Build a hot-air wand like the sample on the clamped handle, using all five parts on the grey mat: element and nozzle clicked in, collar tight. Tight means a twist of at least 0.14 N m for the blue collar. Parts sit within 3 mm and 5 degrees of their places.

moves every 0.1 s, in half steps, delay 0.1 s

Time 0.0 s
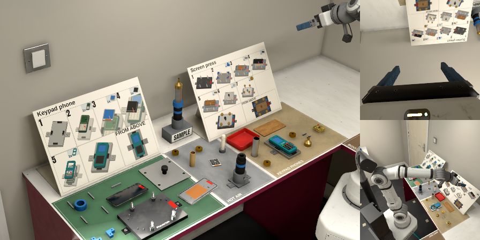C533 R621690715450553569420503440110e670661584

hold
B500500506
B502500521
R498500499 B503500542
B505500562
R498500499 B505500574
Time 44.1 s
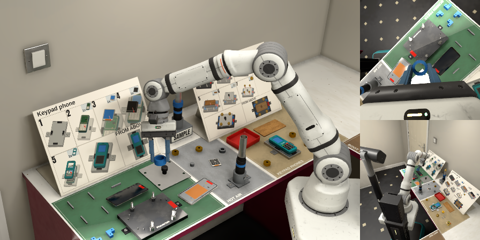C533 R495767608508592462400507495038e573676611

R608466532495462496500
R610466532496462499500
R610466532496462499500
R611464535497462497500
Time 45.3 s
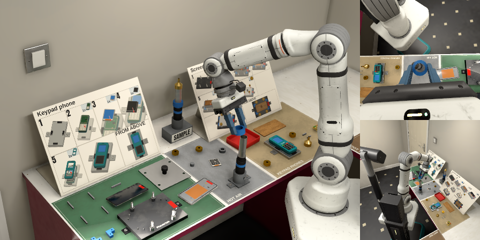C533 R556751626536588471429506430038e610661607

R511518506501492498500
R503512503500496500500
hold
R500502500
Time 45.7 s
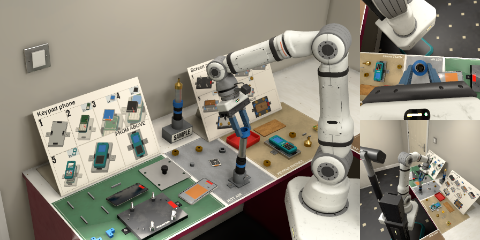C533 R559753627539588472433506426038e611661607

hold
hold
hold
R499508502
R499518502
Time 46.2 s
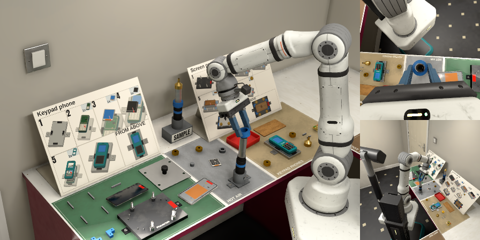C533 R559754627538588472433506426038e611661607

R499526502
R499524502
R500518500
R502510501
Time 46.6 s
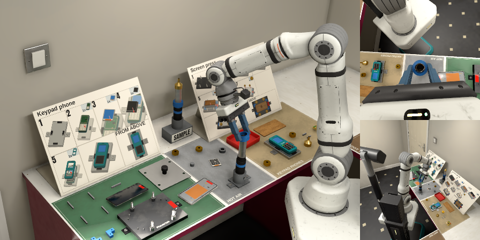C533 R559759628539588472433506426038e609662608

R503506499
R505502498
R503502499504500506500
R500504500505500515500
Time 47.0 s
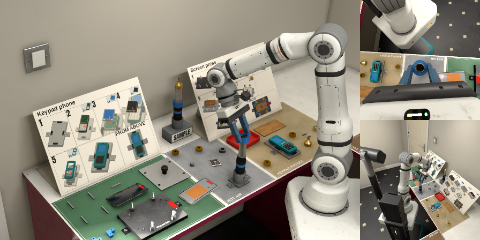C533 R559760627537589473433506426038e610661608

R497508501509500522500
R497508501512500527500
R497504501510500520500
hold
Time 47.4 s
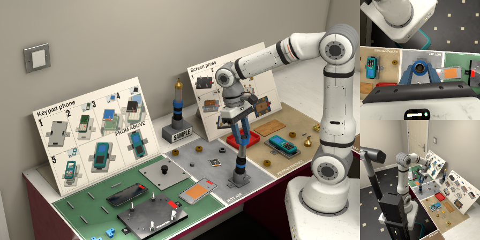C533 R559761627524595479432501426038e616660604

hold
R500502500
hold
R500506500
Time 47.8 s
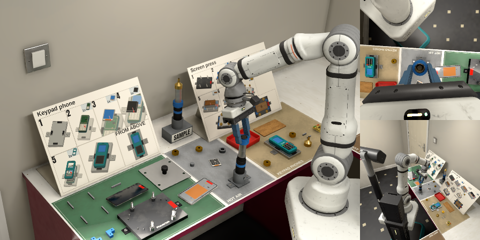C533 R559761628522595480432500427038e618660603

R500516500
R500536500
R500554500
R500560500
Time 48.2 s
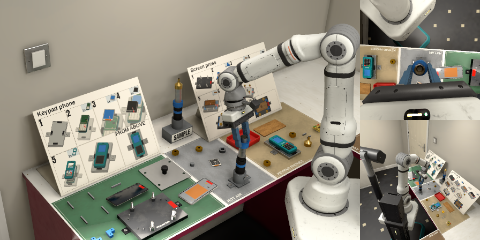C533 R559768628523595479432500427038e615660605

R500552500
R500538500
R500528500
R500518500
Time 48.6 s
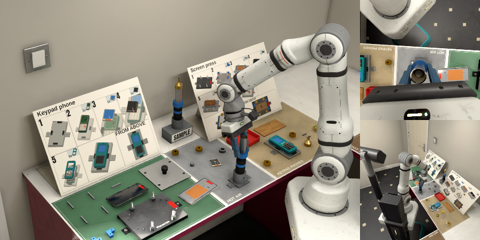C533 R559776628523595479432500427038e610661607

hold
hold
R501508498500500500510
R501508498500500500509
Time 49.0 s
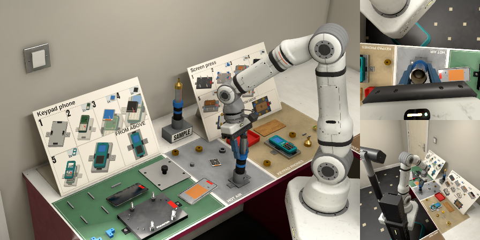C533 R559777628523595480432500427038e609661608

hold
R500500500
hold
R500498500503498503500
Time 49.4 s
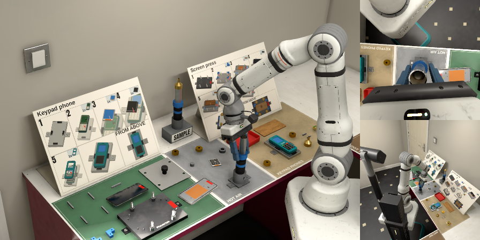C533 R559778628523595480432500427047e609662608

R499498502506494508500
R500498500511490517500
R499498502517488523500
R500498500521488524500
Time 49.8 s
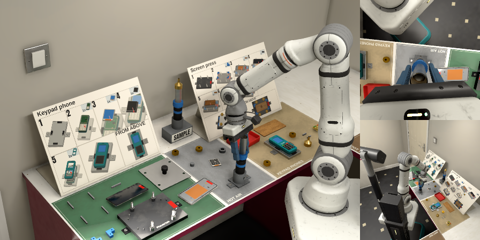C533 R559778628516598486436499423047e612661606

R500498500521488524500
R499498502515490518500
R499498502511494512500
R497500501504496506500
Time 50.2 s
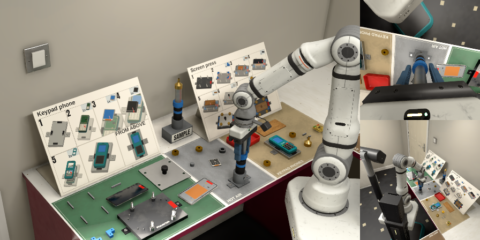C533 R559777628501600499442500418047e624659600

R500500500501498503500
hold
R500500500500500500460
R500500500500500500460
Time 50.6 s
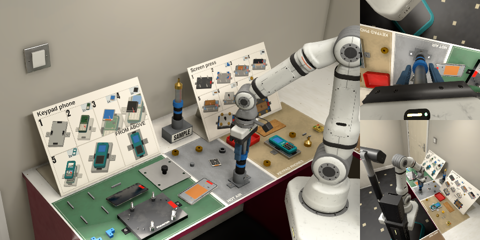C533 R559777628500600500443500418047e625659600

R500500500500500500460
R500498500500500500461
R500500500
R500502500
R500504500500508500500
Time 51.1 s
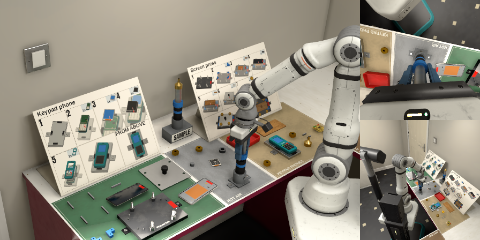C533 R558777628500600500443500418038e624659600

R500504500500548500500
R500504500500590500500
R500504500502614501500
R500504500503620499500
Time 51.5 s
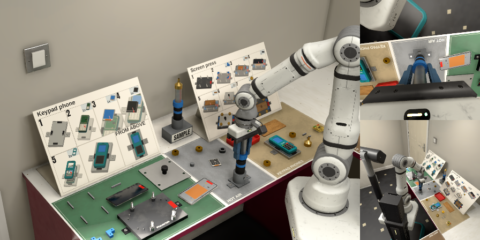C533 R559777628500600500410500456038e624659600

R500504500501620498500
R500504500501620498500
R500504500501620498500
R498504499501622498500
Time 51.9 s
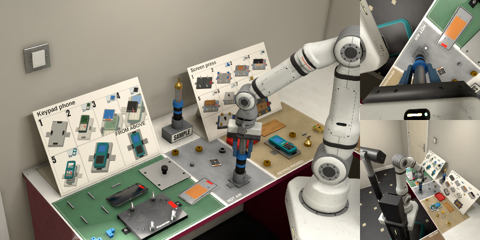C533 R559778628499600500404500527038e624659600

R498504499501622498500
R498504499501620498500
R498502499501620498500
R498502499501620498500
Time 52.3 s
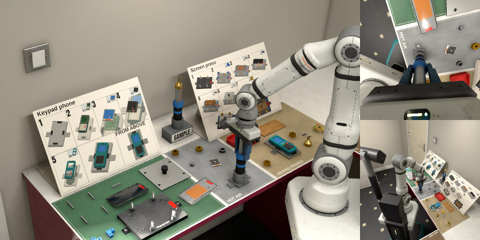C533 R559778628500600500465500594038e625659600

R497502501501622498500
R497502501501622498500
R497502501500620500500
R497502501502620501500
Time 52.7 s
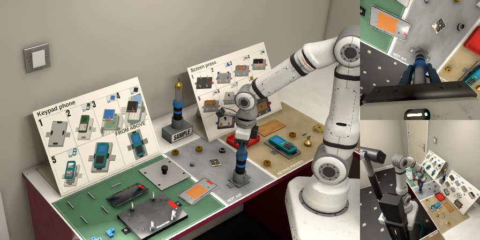C533 R559778628500600500546500589038e624659600

R497502501503620499500
R497502503503622499500
R497502503503622499500
R499502504503620499500
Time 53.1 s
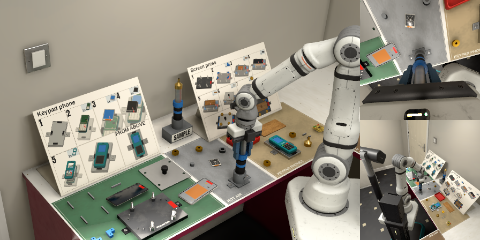C533 R559778628500600499594501535038e624659600

R499502504503620499500
R499502504503620499500
R499502504501620498500
R499502502501620498500
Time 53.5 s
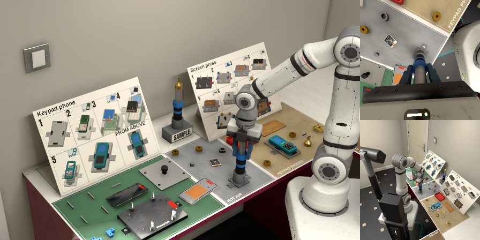C533 R558778628499600500584501445038e625659600

R501502503501622496500
R501500503501620496500
R501500503501620498500
R501500503501612498500
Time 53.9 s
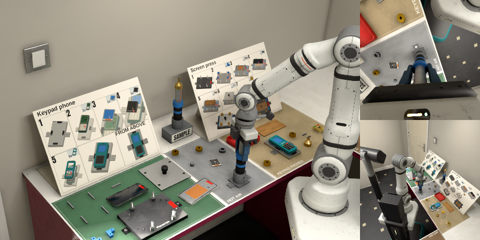C533 R558778628499600500515500401038e624659600

R501500503501574498500
R502500501500532500500
hold
hold
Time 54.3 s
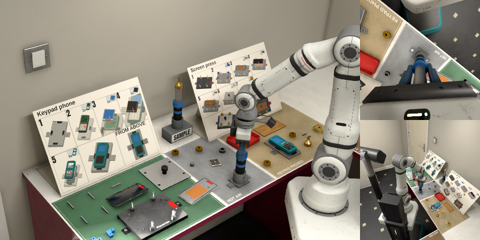C533 R558778628500600500482500402038e624659600

R502500501500500500510
R502500501500498500509
hold
hold
R498500499500494500500
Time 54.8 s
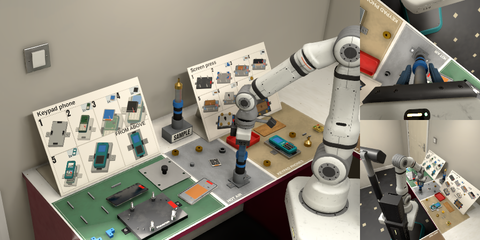C533 R559778628500600500482500402047e624659600

R498500499500454500500
R500500500498410499500
R500500500498386499500
R500500500500382500500
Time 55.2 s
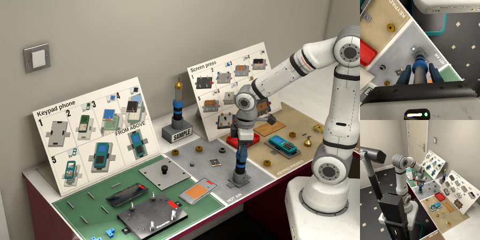C533 R559778628500600500513500401047e624659600

R500500500500380500500
R500500500498380499500
R499500502497382501500
R500500500497382501500
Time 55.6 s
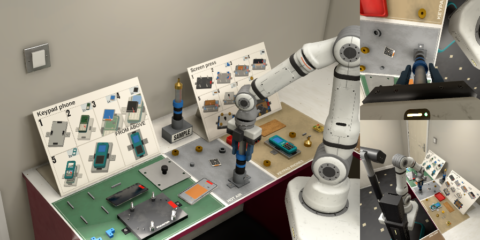C533 R559778628500600500582500443047e624659600

R503500499500380500500
R500500500500380500500
R500500500500380500500
R500498500498382499500
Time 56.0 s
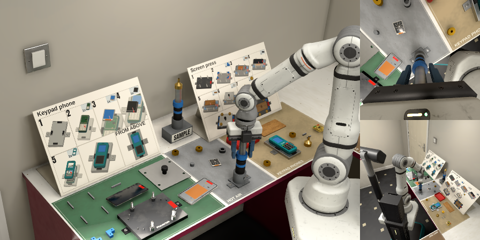C533 R559778628500600500597500522047e624659600

R500498500498380499500
R499500502498380499500
R500500500499380502500
R500500500499382502500
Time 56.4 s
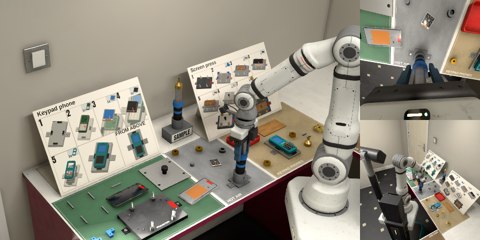C533 R558778628500600500539500592047e624659600

R500500500500382500500
R500500500500382500500
R500500500498380499500
R502500501498380499500
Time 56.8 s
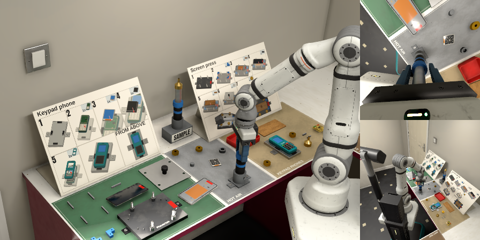C533 R558778628500600500468500595047e624659600

R500500500500380500500
R500500500499380502500
R500498500499382502500
R500500500500382500500
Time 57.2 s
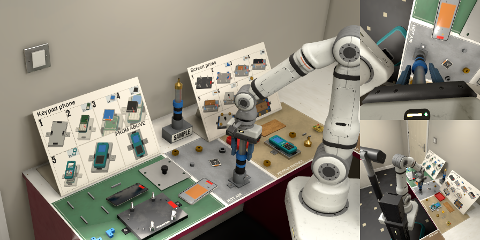C533 R559778628500600500408500540047e624659600

R500500500500380500500
R500500500498380499500
R500500500498382499500
R500500500499388502500
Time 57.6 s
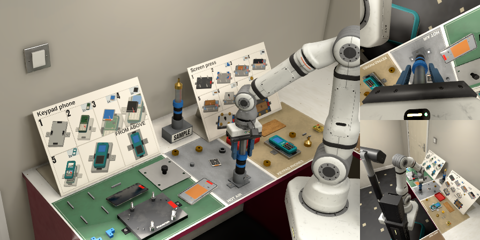C533 R559778628500600500414500449047e624659600

R500500500499426502500
hold
hold
R500500500500500500460
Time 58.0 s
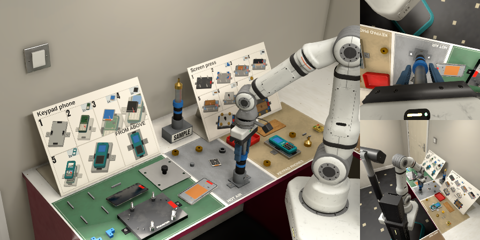C533 R559778628500600500443500418047e624659600

R500500500500500500460
R500500500500500500460
R500500500500500500461
R500500500500508500500
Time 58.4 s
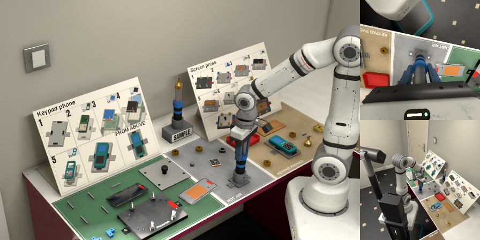C533 R558778628500600500443500418038e624659600

R500500500500546500500
R500500500501590498500
R500500500501614498500
R500498500503618499500
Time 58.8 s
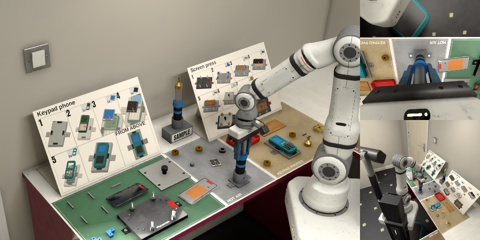C533 R559778628500600500415500448038e624659600

R500498500503620499500
R500498500501620498500
R500498500501620498500
R500498500501618498500
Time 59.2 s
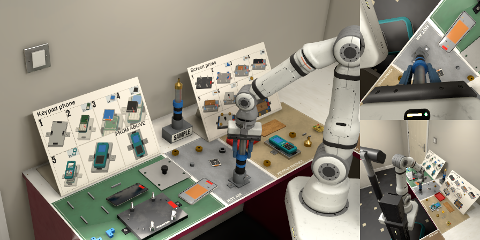C533 R559778628499600500404499528038e624659600

R498498499501620498500
R498498499501620498500
R498498499501620498500
R498498499501618498500
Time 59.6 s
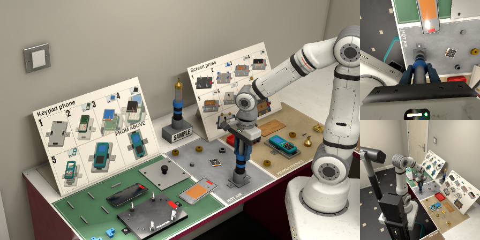C533 R559778628499600500447500585038e624659600

R497498501501620498500
R497498501500620500500
R497498501500620500500
R497498501500620500500
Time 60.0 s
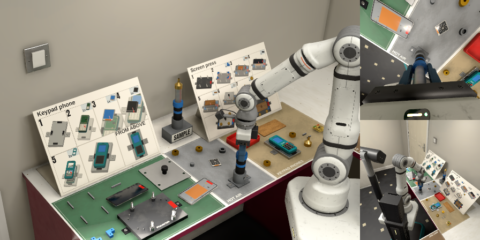C533 R559778628500600500528500596038e624659600

R497498501502620501500
R497498501503620499500
R499496502501618498500
R499496502503618499500
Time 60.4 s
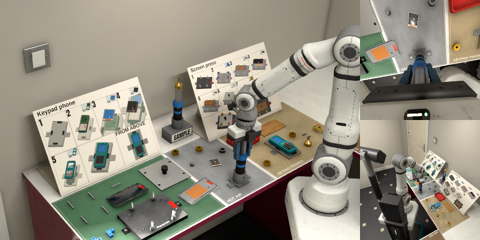C533 R559778628500600499594501534038e624659600

R499496504503620499500
R499496502503620499500
R499496502501620498500
R499496502501620498500
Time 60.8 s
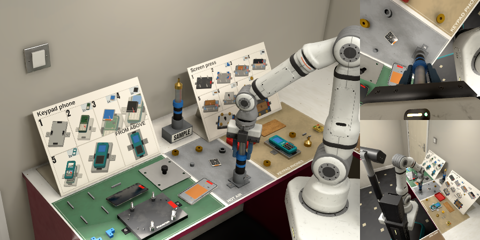C533 R559778628499600500593501463038e624659600

R499496502501620498500
R499496502501618498500
R501496503501618498500
R501496503501612498500
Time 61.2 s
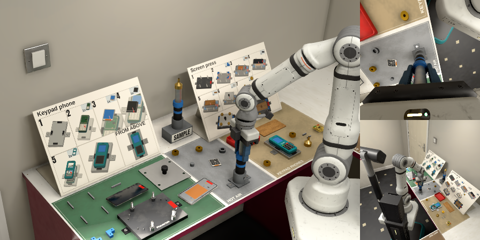C533 R558778628499600500525500403038e624659600

R501496503500574500500
R500496500500532500500
hold
hold
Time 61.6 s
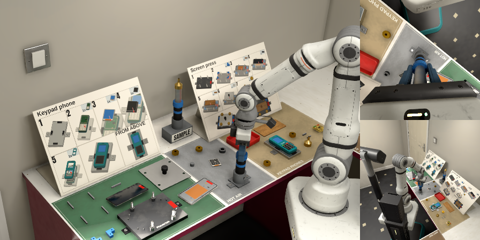C533 R558778628500600500482500402038e624659600

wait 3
R502492501
hold
hold
R502492501500500500510
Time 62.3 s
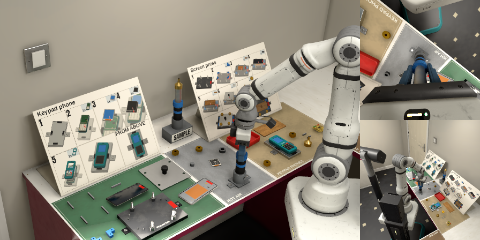C533 R558778628499600500482500402038e624659600

R502492501500500500509
hold
hold
R500502500501492498500
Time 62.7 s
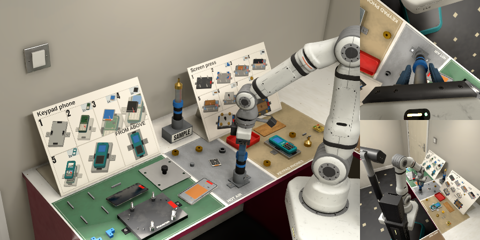C533 R559777628499600500482500402047e625659600

R500500500500454500500
R500500500498410499500
R500500500498386499500
R500500500500382500500
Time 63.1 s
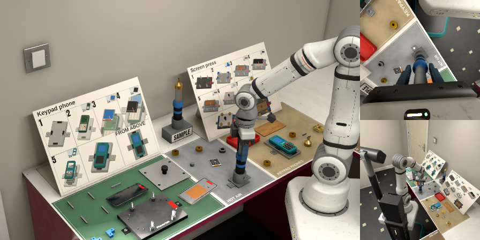C533 R559778628500600500533500405047e624659600

R500500500500380500500
R501500498498380499500
R500500500498380499500
R500500500497382501500
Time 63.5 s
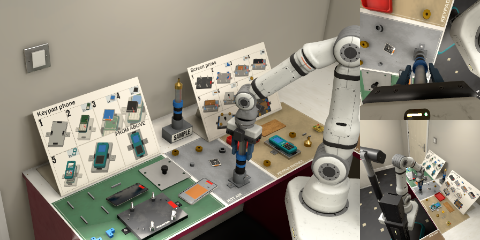C533 R558778628500600500592500461047e624659600

R502498501499382502500
R500498500500380500500
R500500500500380500500
R500500500498380499500
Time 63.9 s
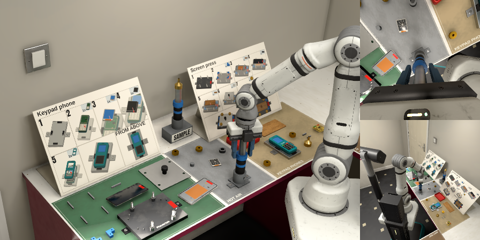C533 R559777628500600500591500542047e625659600

R500500500498382499500
R500498500500382500500
R500500500500380500500
R500500500498380499500
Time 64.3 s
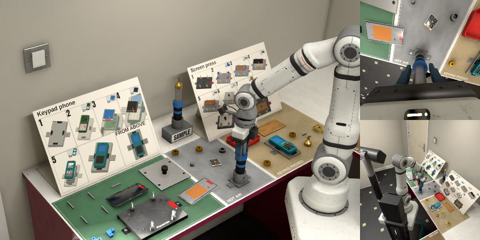C533 R559777628500600500530500595047e625659600

R500500500498380499500
R500500500499382502500
R500500500499382502500
R500500500500380500500
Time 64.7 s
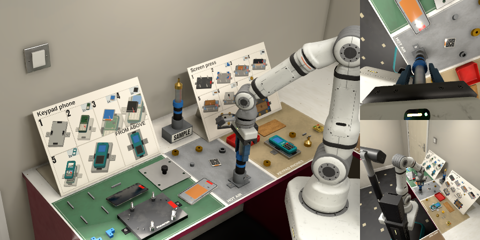C533 R559778628500600500459500591047e624659600

R500500500500380500500
R500500500498380499500
R502498501498382499500
R499500502500382500500
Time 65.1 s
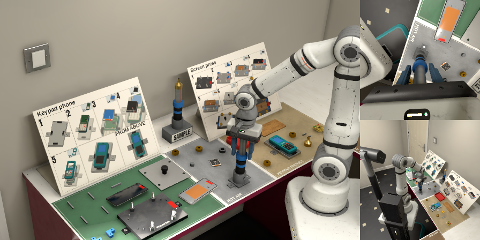C533 R559778628501600500402501520047e624659600

R500500500499380502500
R500500500499380502500
R500498500498380499500
R500498500500388500500
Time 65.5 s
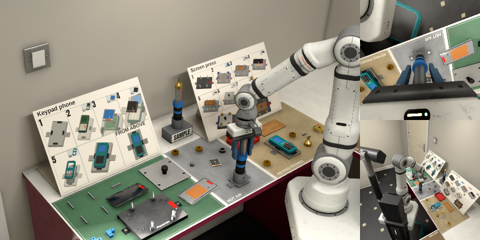C533 R559778628500600500420500441047e624659600

R500500500500428500500
R500500500500470500500
R500500500
R500500500500500500460
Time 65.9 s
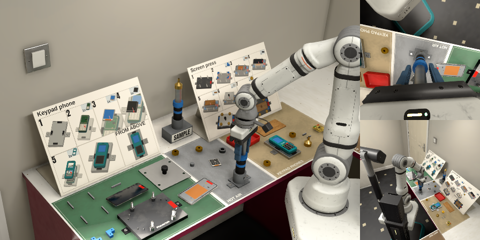C533 R558777628500600500443501418047e624659600

R500500500500502500460
R500500500500502500460
R500500500500500500461
R500500500499508502500
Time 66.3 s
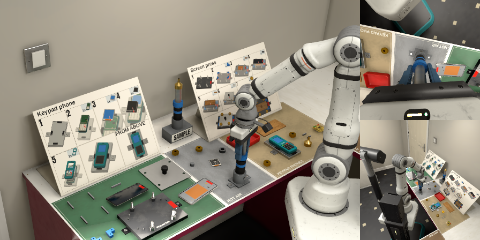C533 R559778628500600500442501418038e624659600

R500500500500546500500
R500500500500590500500
R500500500500614500500
R500500500500618500500
